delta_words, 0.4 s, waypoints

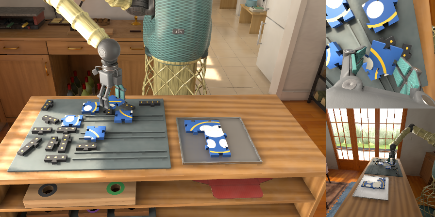R -202 645 1076, -1 100 0, 60 1 80, 82. Base. Camera 725, 1 53 85, 100 -2 0

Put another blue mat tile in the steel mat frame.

R right 147 near 26 cw 14 close 3 B500500500
